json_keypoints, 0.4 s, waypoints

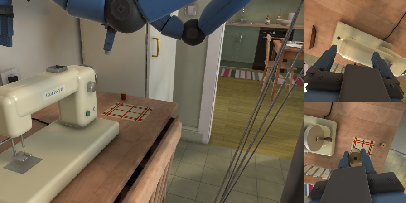R 670 -129 300, 24 10 -96, 36 -93 -1, 30. L 718 345 370, 17 3 -98, 20 -98 0, 94. Camera 165 770 470, 30 -88 -37, -94 -33 3
{"right": {"points": [640.8, -140.8, 416.0, 661.0, -105.3, 300.4, 679.1, -152.2, 300.1]}, "left": {"points": [697.3, 340.9, 488.3, 729.4, 289.0, 370.3, 707.0, 400.8, 370.1]}}

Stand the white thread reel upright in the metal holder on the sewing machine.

{"right": {"points": [646.6, -10.3, 470.8, 669.8, 12.9, 354.9, 678.9, -5.0, 354.9]}, "left": {"points": [697.4, 341.2, 488.2, 729.5, 289.2, 370.2, 707.1, 401.0, 369.9]}}
